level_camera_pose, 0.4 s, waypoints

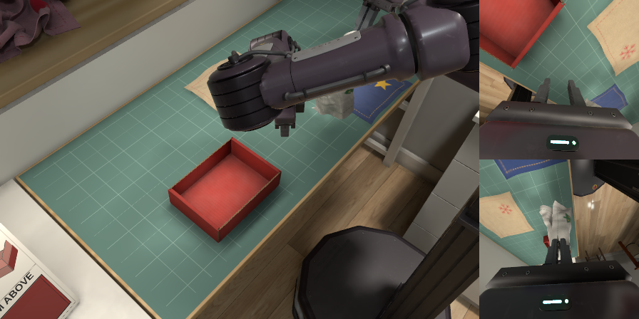R 299 664 895, -27 91 -32, 63 -8 -77, 5. L 136 854 773, 11 98 18, 2 -19 98, 35. Base. Camera 979, 2 79 61, 100 -3 0
R575666474473591468563492423005 L534714443511598518502481598035 B500500500

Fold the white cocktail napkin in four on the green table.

R575666474473591468563492423007
